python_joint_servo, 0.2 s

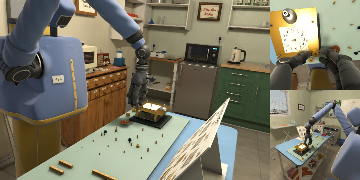R joints 141 3 -121 116 -44 35 -66, 566 131 107, -1 -1 -100, -2 -100 1, 27, tips 0 -25 177, 15 24 178, -15 24 178. Torso joints 455. Base. Camera 1141 -782 472, -53 81 -26, 82 57 8
arm.servo_j([2.458, 0.058, -2.114, 2.029, -0.762, 0.614, -1.150])
arm.gripper.move(0.027)
arm.move_thumb(0.000, -0.025, 0.177)
arm.move_index(0.015, 0.024, 0.178)
arm.move_middle(-0.015, 0.024, 0.178)
torso.move(0.455)
base.move(0.000, 0.000, 0.000)

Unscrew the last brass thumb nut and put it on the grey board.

arm.servo_j([2.422, 0.080, -2.076, 2.023, -0.817, 0.604, -0.742])
